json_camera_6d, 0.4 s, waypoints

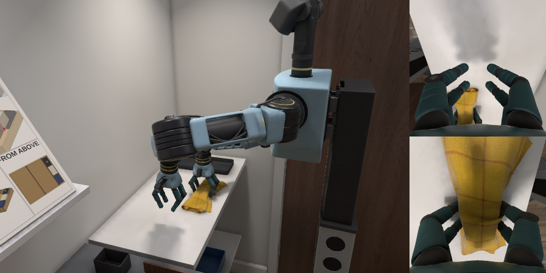R -3 231 1276, 3 93 37, 92 12 -37, 52, tips 18 -32 131, 19 37 131, -19 36 131, -19 -32 131. L -124 236 1054, -4 92 39, -94 -17 31, 31, tips 18 23 131, 19 -24 131, -19 -23 131, -19 23 131. Base. Camera 702, -3 -93 -37
{"right": {"position": [-0.003, 0.231, 1.276], "rotation": [0.388, -0.347, 0.854, 0.921, 0.120, -0.370], "gripper": 0.052, "thumb": [0.018, -0.032, 0.131], "index": [0.019, 0.037, 0.131], "middle": [-0.019, 0.036, 0.131], "ring": [-0.019, -0.032, 0.131]}, "left": {"position": [-0.124, 0.236, 1.054], "rotation": [-0.348, 0.352, -0.869, -0.937, -0.169, 0.306], "gripper": 0.031, "thumb": [0.018, 0.023, 0.131], "index": [0.019, -0.024, 0.131], "middle": [-0.019, -0.023, 0.131], "ring": [-0.019, 0.023, 0.131]}, "base": [0.000, 0.000, 0.000]}

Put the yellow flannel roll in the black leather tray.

{"right": {"position": [-0.003, 0.202, 1.265], "rotation": [0.389, -0.344, 0.855, 0.921, 0.123, -0.369], "gripper": 0.037, "thumb": [0.018, -0.017, 0.127], "index": [0.019, 0.012, 0.126], "middle": [-0.019, 0.011, 0.126], "ring": [-0.019, -0.009, 0.125]}, "left": {"position": [-0.124, 0.236, 1.054], "rotation": [-0.347, 0.347, -0.871, -0.937, -0.169, 0.306], "gripper": 0.031, "thumb": [0.018, 0.024, 0.131], "index": [0.019, -0.024, 0.131], "middle": [-0.019, -0.023, 0.132], "ring": [-0.019, 0.023, 0.132]}, "base": [0.000, -0.001, -0.001]}
